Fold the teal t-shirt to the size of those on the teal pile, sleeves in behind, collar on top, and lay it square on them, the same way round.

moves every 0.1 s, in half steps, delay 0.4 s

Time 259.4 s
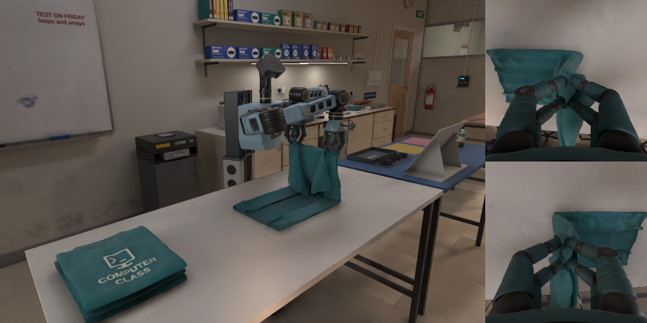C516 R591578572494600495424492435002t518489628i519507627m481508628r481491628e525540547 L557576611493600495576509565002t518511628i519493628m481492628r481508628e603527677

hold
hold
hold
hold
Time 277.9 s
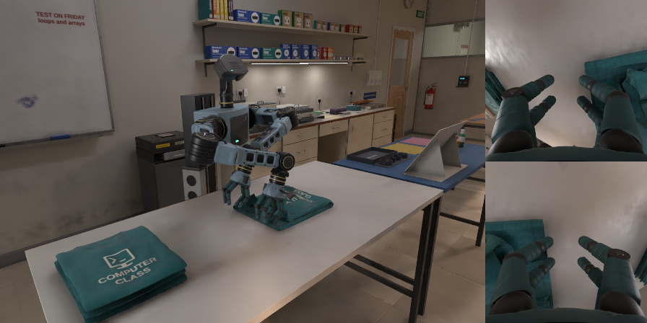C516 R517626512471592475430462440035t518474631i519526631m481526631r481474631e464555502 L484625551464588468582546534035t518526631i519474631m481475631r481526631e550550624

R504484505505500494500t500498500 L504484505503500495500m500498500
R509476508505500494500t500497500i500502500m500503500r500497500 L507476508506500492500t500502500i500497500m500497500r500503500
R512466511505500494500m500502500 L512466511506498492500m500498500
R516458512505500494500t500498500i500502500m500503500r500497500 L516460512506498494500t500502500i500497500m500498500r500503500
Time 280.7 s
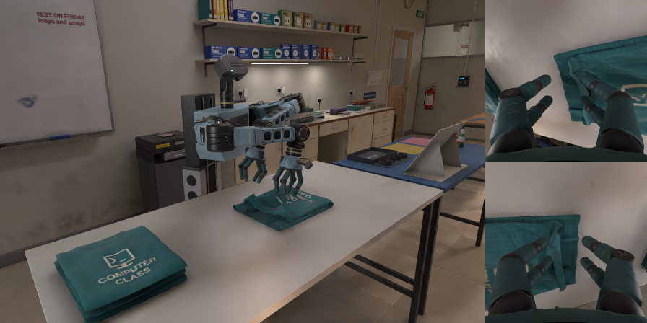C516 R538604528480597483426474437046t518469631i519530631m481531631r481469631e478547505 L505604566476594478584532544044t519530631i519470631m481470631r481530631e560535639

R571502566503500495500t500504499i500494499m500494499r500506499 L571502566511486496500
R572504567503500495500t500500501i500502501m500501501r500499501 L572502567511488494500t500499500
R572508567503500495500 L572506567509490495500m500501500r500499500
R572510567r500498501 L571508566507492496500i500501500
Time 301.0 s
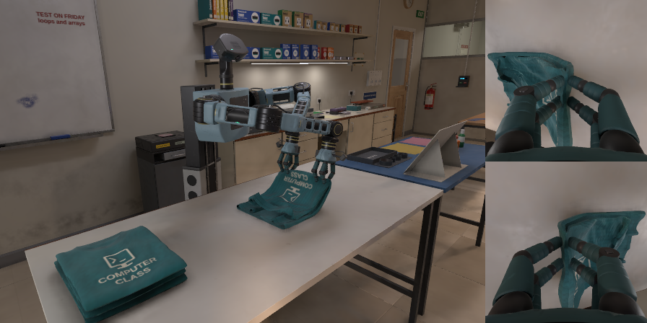C516 R579607564481597484427475437004t519489629i519509628m481511629r481491628e520538542 L546607602481597484573525563002t519510628i519492629m481490630r481508628e575523679

R478456484 L478458484502500499500
R478454484502502499500 L478454484501500497500
R478452484504500499500 L479454486503500497500
R478450484 L478452484
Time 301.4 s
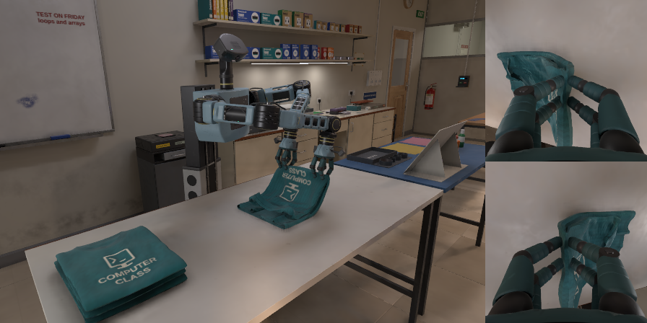C516 R576602562483597485426477436004t519489629i519509628m481511628r481491628e518535537 L544602600482597484573524563002t519510628i519492629m481490630r481508628e574520677

R478448484503500497500 L479450486503502497500
R478448484 L478448484
R479448486501500497500 L477446486503500497500
R479446486501500497500 L477446486
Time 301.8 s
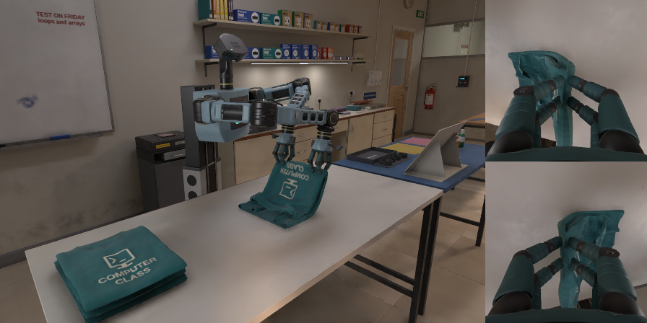C516 R573595560483598486426478436004t519489629i519509628m481511628r481490628e515532532 L541595598483597485574522564002t519510628i519492629m481490630r481508628e574517674

R477444486503500497500 L479446486503500497500
R477444486 L479444486
R476444484503502497500 L479444486503502497500r500472482
R477442486 L477442488
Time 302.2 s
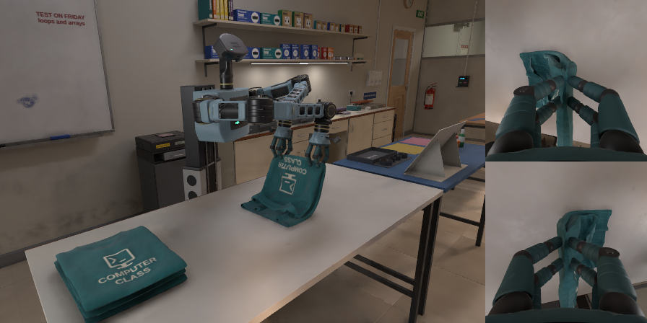C516 R570587557485598487426480436004t519489629i519509628m481510628r481490628e511528527 L538587595484598487574520564002t519510628i519492629m481490630r481508628e572513671

R477442486503502497500t499519490 L478442490503502497500
R477442488 L480442490503500497500
R477442488503500497500 L480442490503500495500
R478442490503502497500 L481444492503502495500
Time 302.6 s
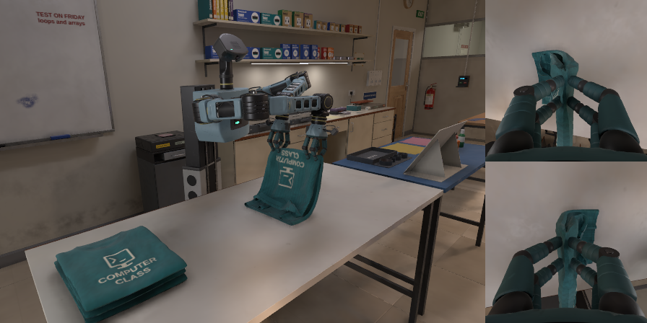C516 R567579555487598488425483436004t519489629i519509628m481510628r481490628e508524523 L535579593486598488575518564002t519510628i519492629m481490630r481508628e571508668

R478442490503502497500 L479444492
R478444490503502497500e477468488 L481444493503502497500m500529481
R479444492503502497500e476460491 L482444495503502497500
R479446492e477460493 L482446495503502497500
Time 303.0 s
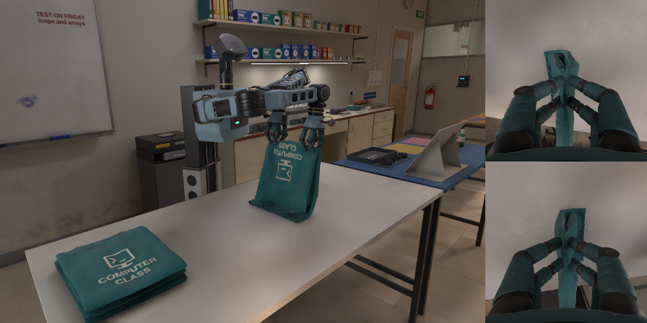C516 R564571553488599490425485436004t519489629i519509628m481510628r481490628e504521520 L532571591487599490575516564002t519510628i519492629m481490630r481508628e568504666

R479448494503502497500e479466494 L482448497503504497500
R479448494e477466495 L482450497503504497500
R479450494503504497500e478466497 L485452499
R480454496r500528483e480470498 L485454500501504497500
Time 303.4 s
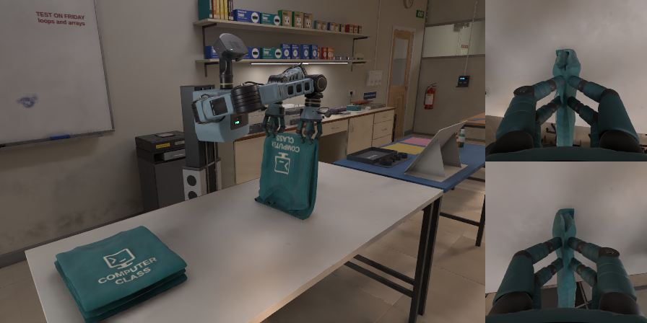C516 R561561551491599492424488437004t518488629i519509628m481510628r481490628e500517518 L529561590490599492576513563002t519510628i519492629m481490629r481508628e566500664

R480456496501506497500e482476497 L486456502501506497500
R479456498501508497500 L487458506501508497500
R479458498501508497500t500519490 L489460506501508497500
R479462498502508499500m500472483 L490462507501508497500
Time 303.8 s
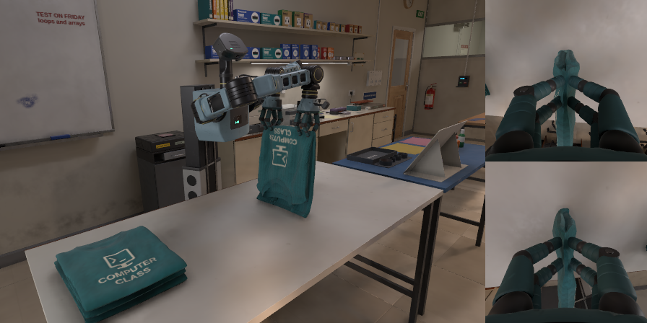C516 R558553550492599494423490437004t518488629i519509628m481510628r481490628e496511517 L527553589491599494578511562002t519510628i519492629m481490629r481508628e563496662

R479464498502508499500e480480498 L490464507501508497500
R479468500502508499500e481476500 L492468509501508497500
R481470500502508499500e482476502 L492470509501508497500
R484474501501508497500e485482500 L492474509501508497500
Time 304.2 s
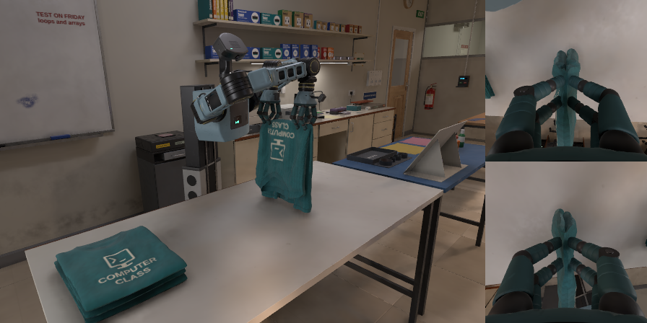C516 R555547549493600495420492440004t518488629i519509628m481510628r481490629e493507516 L525547589492600495580509560002t519510628i519492629m481490629r481508628e562493661

R485476500 L494476508
R490484501500504500500 L495484506
R492490502500502500500
L499496503500502500500
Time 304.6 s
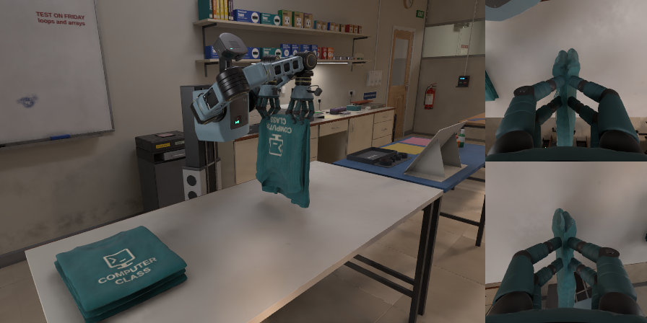C516 R552542548494600496418493444004t518488629i519509628m481510628r481490629e489504515 L524541590494600496582508556002t519510628i519492629m481490629r481508628e560492661

hold
hold
hold
hold
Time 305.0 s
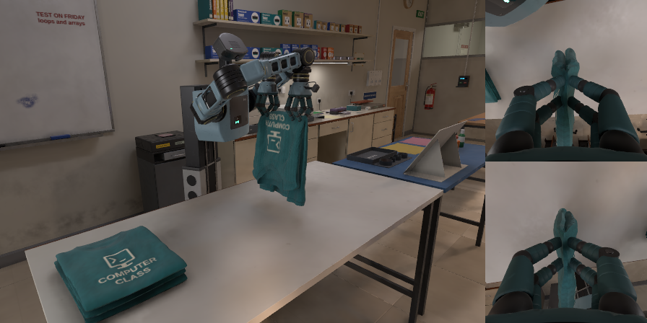C516 R550539548494600497416493446004t518488629i519508628m481510628r481490629e488503515 L523539591494600496584507554002t519510628i519492629m481490629r481508628e560491661

hold
R499498504 L497498505
R500498506
hold
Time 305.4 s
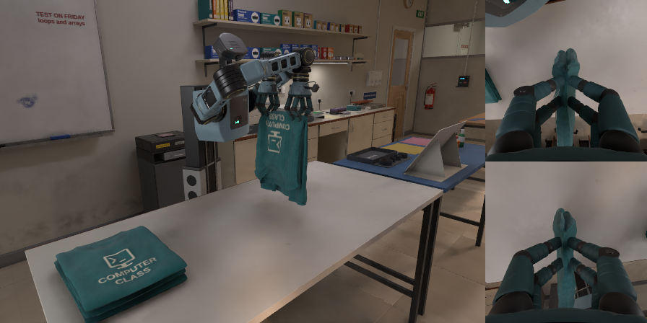C516 R550539548494600497416493446004t518488629i519508628m481510628r481490629e488503515 L523538591494600496584507554002t519510628i519492629m481490629r481508628e560491661

L499500504
L499500504
hold
hold
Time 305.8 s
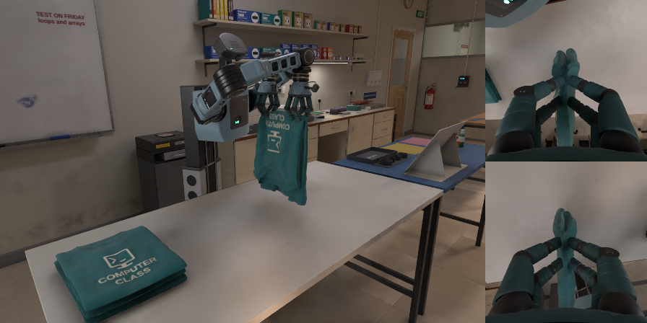C516 R550539548494600497416493446004t518488629i519508628m481510628r481490629e488502515 L523538591494600496584507554002t519510628i519492629m481490629r481508628e560491661

hold
hold
hold
hold
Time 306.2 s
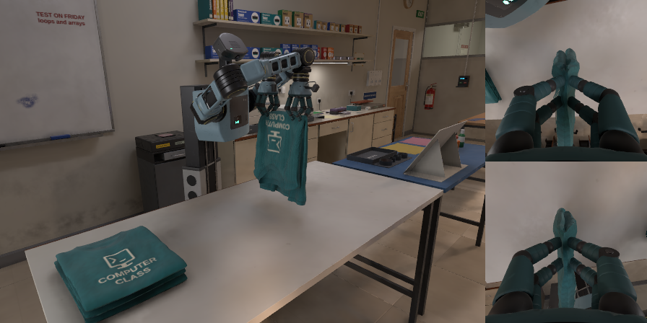C516 R550539549494600497416493446004t518488629i519508628m481510628r481490629e488502515 L523539591494600496584507554002t519510628i519492629m481490629r481508628e560491661

hold
hold
hold
hold
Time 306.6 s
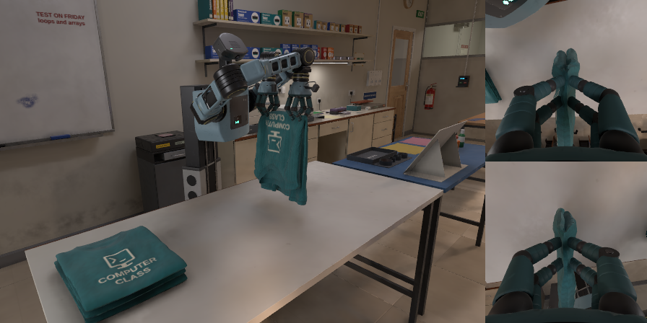C516 R550539549494600497416493446004t518488629i519508628m481510628r481490629e488502515 L523539591494600496584507554002t519510628i519492629m481490629r481508628e560491661

R494496502500504500500 L497498503500502500500
R489496499500508500500 L497496503499506498500
R482494497500510500500 L495494506499508498500
R477492495499512498500 L494492506499512498500
R473490494499514498500 L492490507502514499500
R468488493499516498500 L492490507502516499500
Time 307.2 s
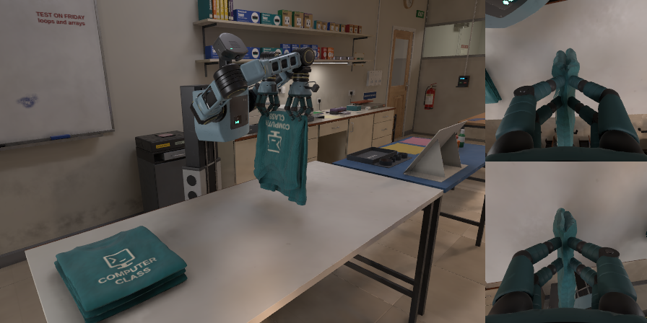C516 R550539549494600497416493446004t518488629i519508628m481510628r481490629e488502515 L523539591494600496584507554002t519510628i519492629m481490629r481508628e560491661

R467488494500518500500 L492490507501516497500
R464488493500518500500 L492490507501518497500
R462488493500520500500 L492488507499520498500
R458488494501520497500 L492488507499522498500
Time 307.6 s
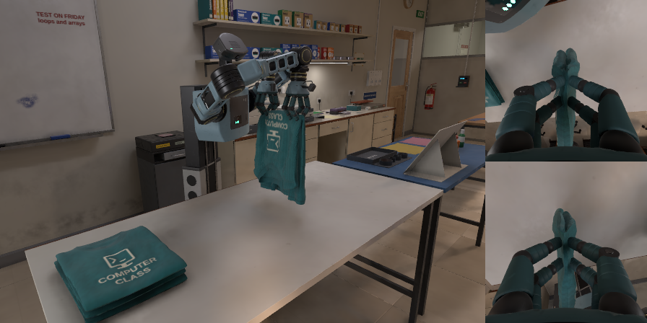C516 R547538548495600497413494451004t518488629i519508628m481510628r481490629e485502514 L523538592494600497587506549002t519510628i519492629m481490629r481508628e560491661

R456488493501522497500 L492488507499522498500
R454488494501522497500 L492490507501522497500
R452490494500524500500 L490490507501522497500
R452490494500524500500 L490490507502524499500
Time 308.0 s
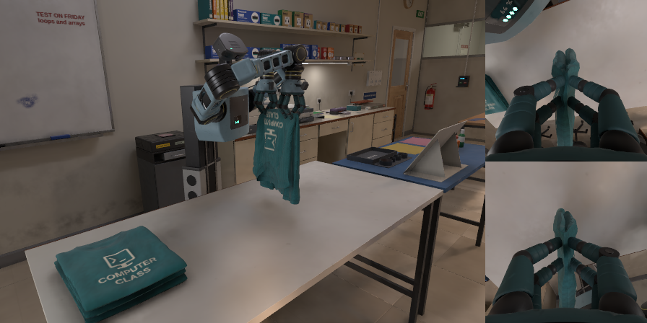C516 R542536546495600498409494460004t518488629i519508628m481510628r481490629e481503512 L522536592495600498591505541002t519510628i519492629m481490629r481508628e559491660

R451490497500524500500 L490490507501524497500
R449490497499524498500 L492490507499524498500
R449490499499526498500 L489492506499524498500
R448490500499526498500 L489492506499524498500
